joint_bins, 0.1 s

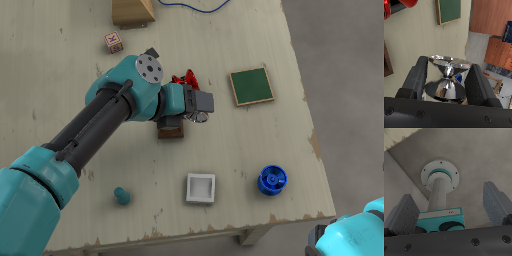R joints -17 20 103 -21 65 27, 560 -217 296, 0 0 -100, 0 -100 0, 94. L joints -9 60 58 36 44 -10, 832 28 114, 31 -72 -62, -2 -66 75, 56. Camera 474 -15 862, 38 6 -92, 14 -99 -1

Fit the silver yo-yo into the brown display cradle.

128 128 128 128 128 128 255 129 128 126 121 134 109 121
